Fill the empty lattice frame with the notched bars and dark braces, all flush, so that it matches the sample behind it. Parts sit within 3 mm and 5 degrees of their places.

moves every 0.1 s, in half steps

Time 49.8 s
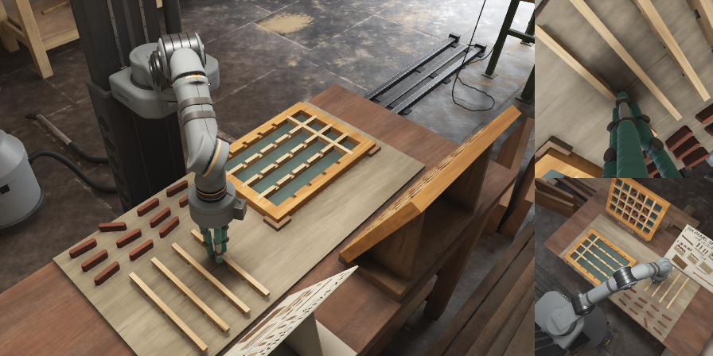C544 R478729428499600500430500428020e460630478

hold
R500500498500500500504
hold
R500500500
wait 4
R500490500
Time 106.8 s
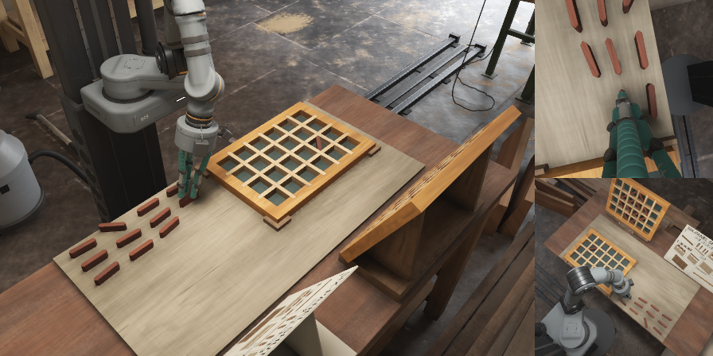C544 R454726474478595477405484526021e457607520

R500514502
R500510502
hold
hold
R500500500500500500488
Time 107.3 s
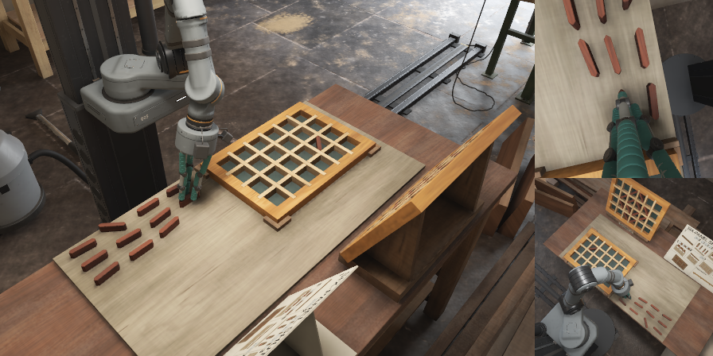C544 R454728474478595477405484526021e458608519

hold
hold
hold
hold
hold
R500500498500500500504
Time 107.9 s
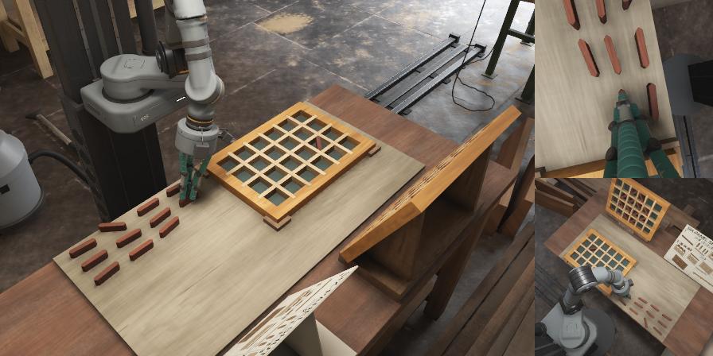C544 R454728474478595477405484526015e458608519

hold
hold
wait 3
R500490500
R500478500
R500462500
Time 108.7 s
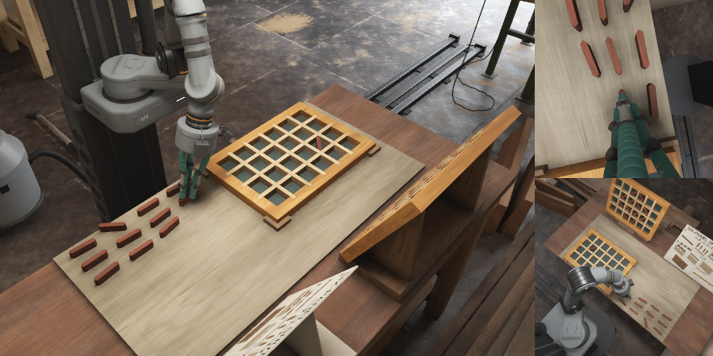C544 R454726474478595477405485526015e457606520

R502452502500502500500
R515456515502506500500
R535470529502508500500
R557482547502514500500
R574490560500518498500
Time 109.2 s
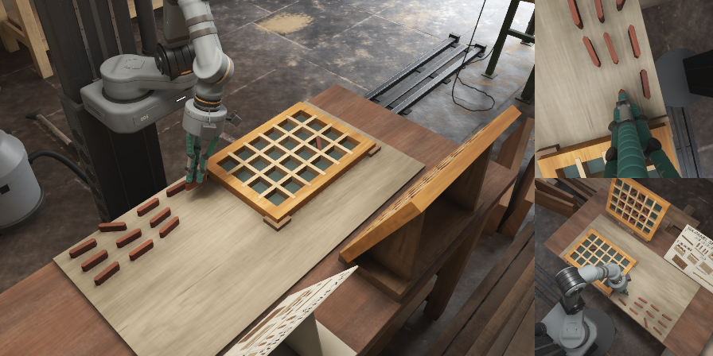C544 R461716480477595479406485532015e456603530

R582496567500522498500
R583500569502524498500
R585502571504526496500
R585502571504526496500
R585502571502528496500
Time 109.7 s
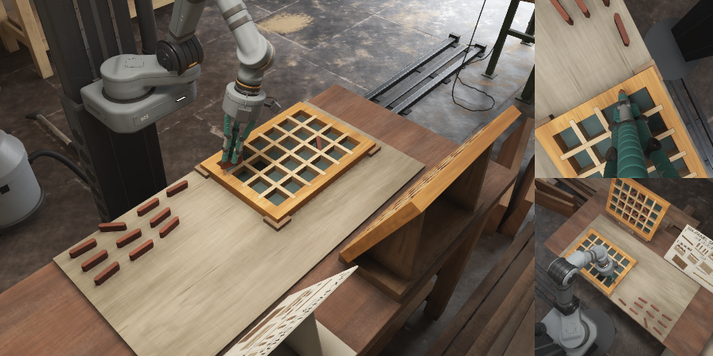C544 R483715499475596485416486552015e467606537

R587502570502530496500
R587500568502530496500
R585500569502528496500
R585502569501526494500
R587502570501526494500
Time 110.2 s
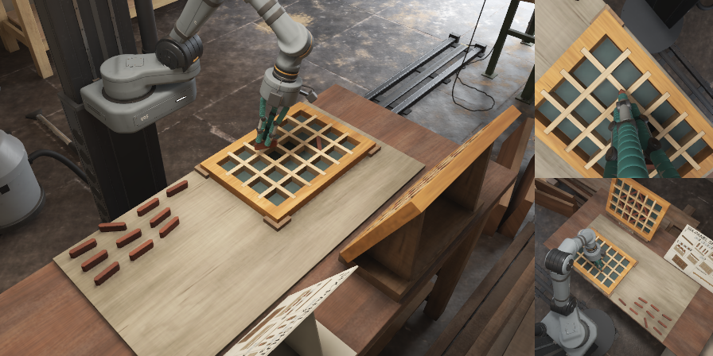C544 R506715518475596492432488573015e480612543

R587500568502526496500
R584502567502524496500
R576506561502518496500
R565508552502514496500
R550510538502510498500
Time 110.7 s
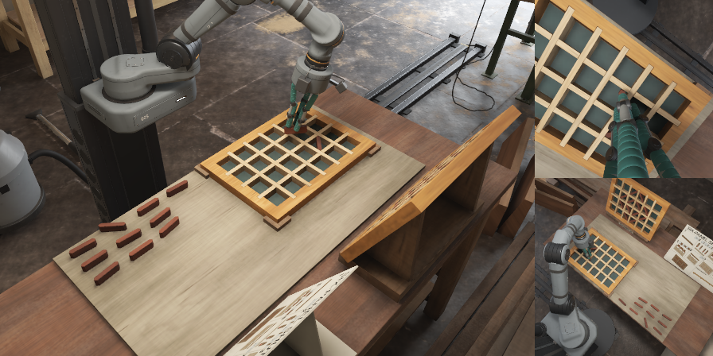C544 R527716536476597498447489584015e493620549

R534514523502506498500
R519514510
R508510503
hold
hold
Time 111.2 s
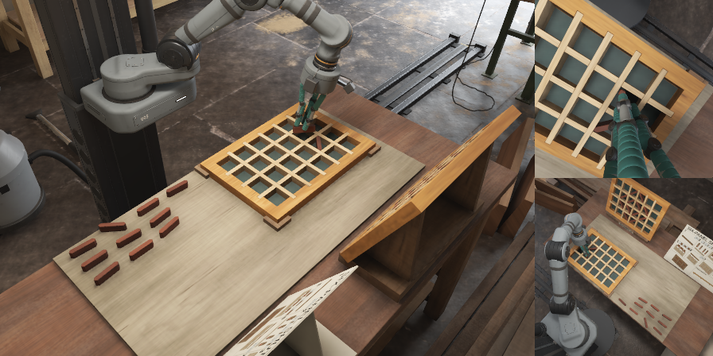C544 R532719540476597499450489586015e496624550

hold
hold
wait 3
R500502500502502500500
R500508500504500500500
R500510498506500499500
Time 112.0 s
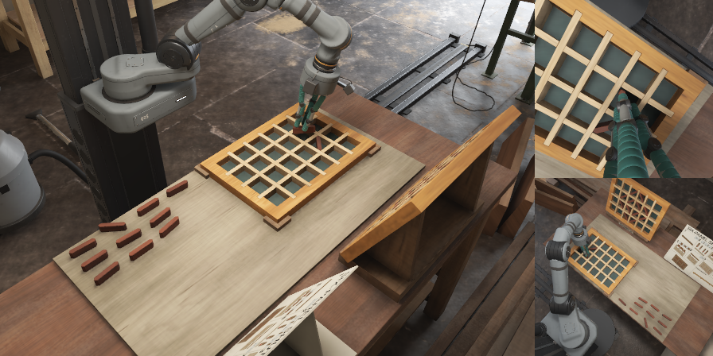C544 R532720540477597501450487585015e497624549

R500508498
R498504500
R494504503
R494506503
R498508500
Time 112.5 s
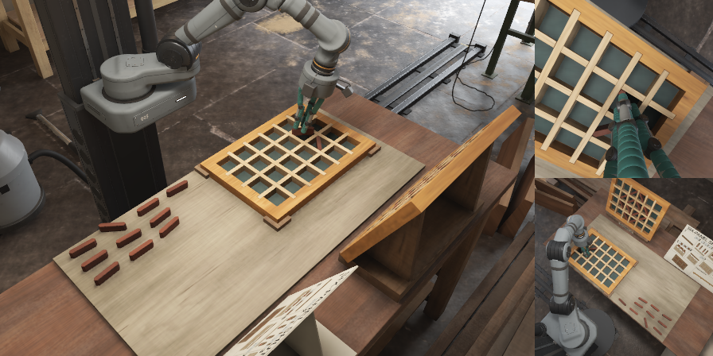C544 R531721540477597502450486585015e496624548

R500508500500500504500
R502510500501500506500
R504512500501500508500
R504510500501500508500
R502510500499500506500
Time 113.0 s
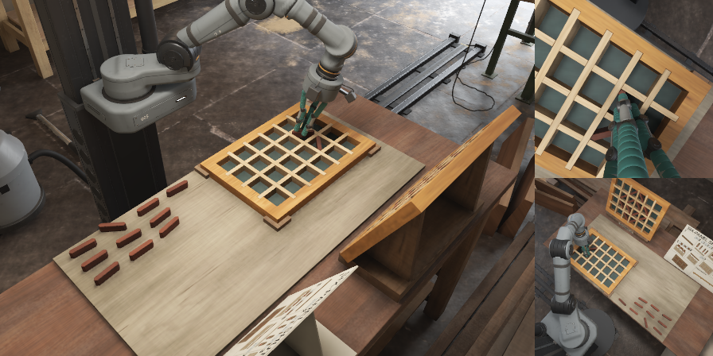C544 R532724540472596502451483585015e500628547

R502510500498500504500
R502510500500500504500
R500510498
R500508498500500500500
hold
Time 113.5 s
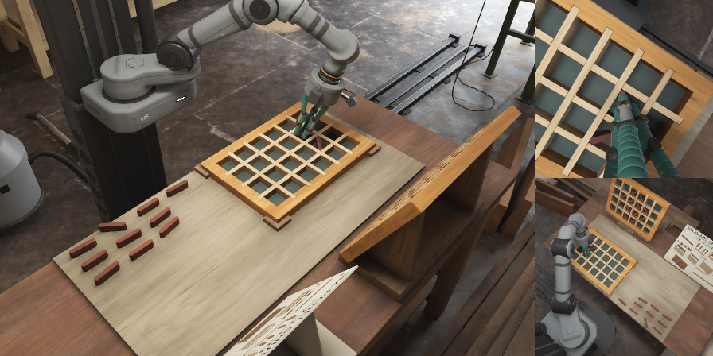C544 R532726539469595502451482585015e503631547

hold
R500500500500500500515
R500500500500500500506
hold
hold
